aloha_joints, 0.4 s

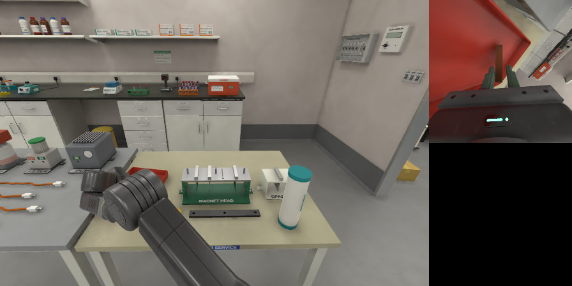R joints -94 69 42 -57 58 -33, 194 807 63, 69 37 -63, 17 76 63, 25. Torso joints 428. Camera -100 62 625, 69 56 -46, 63 -77 0
[-1.645, 1.209, 0.736, -0.992, 1.018, -0.570, 0.23, 0.428]

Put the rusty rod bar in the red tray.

[-1.645, 1.209, 0.738, -0.992, 1.018, -0.571, 0.41, 0.428]
